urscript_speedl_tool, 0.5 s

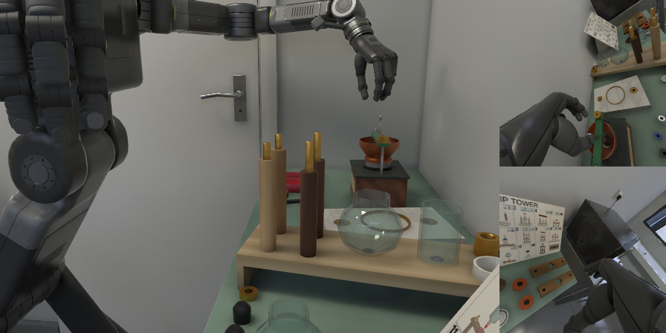R -111 28 279, 0 100 0, 36 0 -93, 96, tips 15 -12 123, 21 106 124, 4 106 125, -13 107 122, -28 104 102. L 280 107 996, 5 100 -3, -40 4 91, 34, tips 15 -22 124, 23 -71 125, 6 -71 125, -10 -40 66, -22 -39 59. Base. Camera 377, -1 26 96, 100 3 0

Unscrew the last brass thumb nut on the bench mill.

speedl(in_tool([0.000, 0.002, 0.001, 0.00, 0.00, 0.00]), a=5) # right
rq_move(0) # right
set_thumb([0.000, 0.000, 0.000]) # right
set_index([0.000, 0.000, 0.000]) # right
set_middle([0.000, 0.000, 0.000]) # right
set_ring([0.000, 0.000, 0.000]) # right
set_little([0.000, 0.000, 0.000]) # right
speedl(in_tool([0.010, -0.085, 0.068, 0.02, 0.03, 0.66]), a=5) # left
rq_move(164) # left
set_thumb([0.000, 0.000, 0.000]) # left
set_index([0.000, 0.000, 0.000]) # left
set_middle([0.000, 0.000, 0.000]) # left
set_ring([0.000, 0.000, 0.000]) # left
set_little([0.000, 0.000, 0.000]) # left
set_base([0.000, 0.000, 0.000])
